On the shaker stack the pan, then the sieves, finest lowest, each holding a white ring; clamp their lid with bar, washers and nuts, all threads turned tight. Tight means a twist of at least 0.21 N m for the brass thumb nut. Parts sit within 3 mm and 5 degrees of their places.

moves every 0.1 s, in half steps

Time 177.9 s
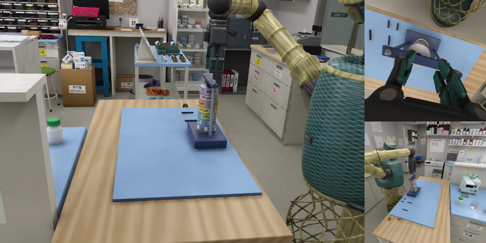C522 R530565555500600500513500401052e586516659

R499500606e549552570
R500500607
R499500606
R499500606
R499500606
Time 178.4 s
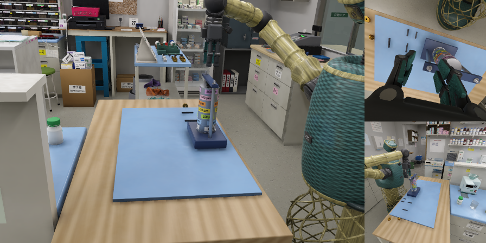C522 R530565584500600499513499401052e600530677

R499502606e546560549
R499510606e544564547
R497522604e545566545
R498532602
R499542598
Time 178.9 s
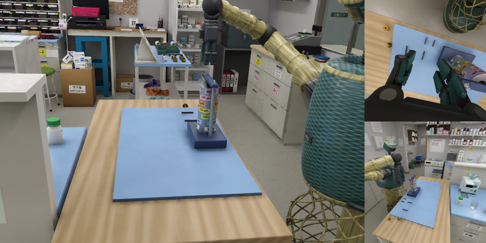C522 R530570612500600499513499401052e613548689

R500552592
R499562587
R497568582
R498572578
R499574577
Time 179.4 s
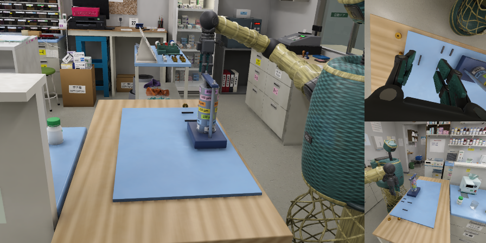C522 R529588635500600499513499401052e624566697

R499572577
R498572578
R498572578
R500574575
R499576572
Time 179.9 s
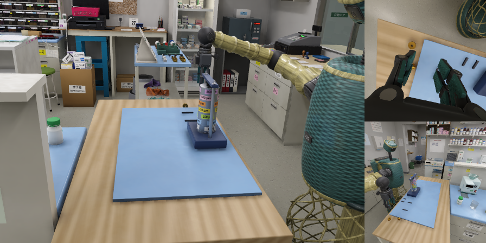C522 R529608656500600499513499401052e635583700

R499580566
R500582558
R499578542
R500568528
R500550513
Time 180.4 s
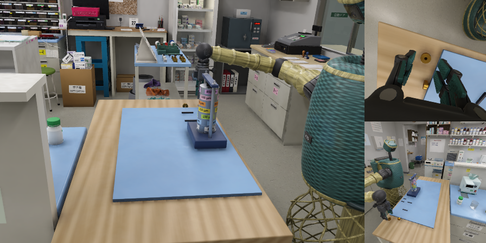C522 R529629669500600500513499401052e642594701

R499532502
R500514496
hold
hold
hold
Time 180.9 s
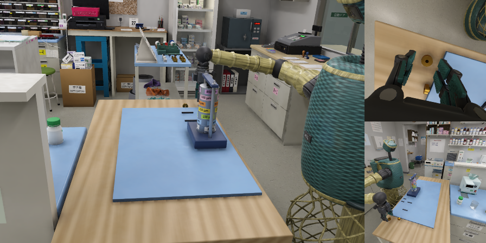C522 R529632669500600500513500401052e643594701

hold
R501500498
R501508498502502501494
R503520497
R503530497500500500500
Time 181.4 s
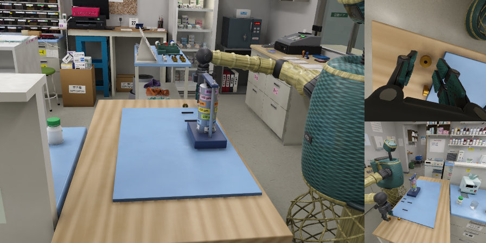C522 R529634668500600501513501401046e643595701

R503534499
R502532501
R502524501
R499512497
R500504496
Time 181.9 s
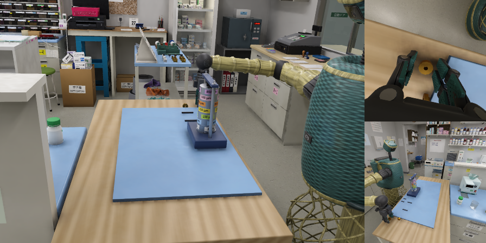C522 R529641668500600500513500401046e644596701

hold
hold
hold
R501498496500500500473
hold
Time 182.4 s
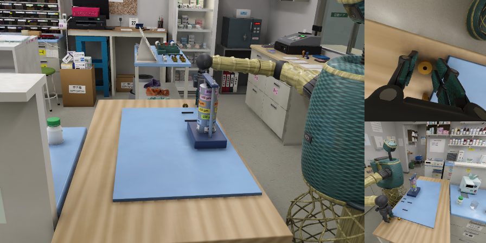C522 R530641668500600500513500401034e644596701

hold
hold
R500498500
R500484500
R501464498
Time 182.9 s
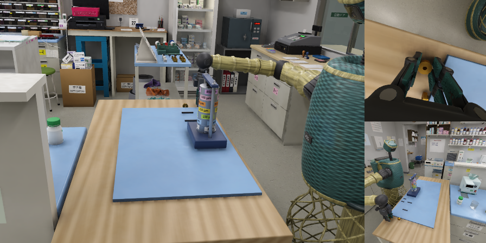C522 R530638668500600500513500401027e644596701

R500444489
R501428479
R501414464
R502410449
R502410437
